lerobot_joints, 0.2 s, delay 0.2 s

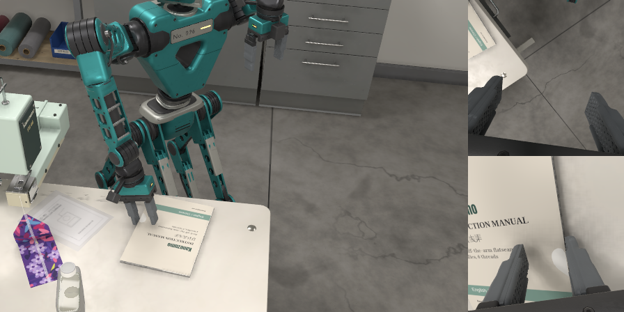R joints -46 143 -12 115 -49 2 64, 390 -374 26, 26 10 -96, -77 -58 -27, 43. L joints 134 8 -102 75 -47 97 -116, 410 -5 402, 0 0 -100, 0 100 0, 94. Torso joints 142. Camera 1360 -998 1155, -57 54 -62, 65 76 7
{"right_j1.pos": -45.8, "right_j2.pos": 142.5, "right_j3.pos": -12.2, "right_j4.pos": 115.1, "right_j5.pos": -48.7, "right_j6.pos": 1.9, "right_j7.pos": 64.4, "right_grip.pos": 46, "left_j1.pos": 134.2, "left_j2.pos": 8.3, "left_j3.pos": -102.5, "left_j4.pos": 74.6, "left_j5.pos": -46.7, "left_j6.pos": 97.4, "left_j7.pos": -115.7, "left_grip.pos": 100, "t1.pos": 142.3}

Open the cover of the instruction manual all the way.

{"right_j1.pos": -40.8, "right_j2.pos": 141.0, "right_j3.pos": -12.2, "right_j4.pos": 116.0, "right_j5.pos": -48.4, "right_j6.pos": 6.3, "right_j7.pos": 63.6, "right_grip.pos": 46, "left_j1.pos": 134.2, "left_j2.pos": 8.3, "left_j3.pos": -102.5, "left_j4.pos": 74.6, "left_j5.pos": -46.7, "left_j6.pos": 97.4, "left_j7.pos": -115.7, "left_grip.pos": 100, "t1.pos": 142.3}
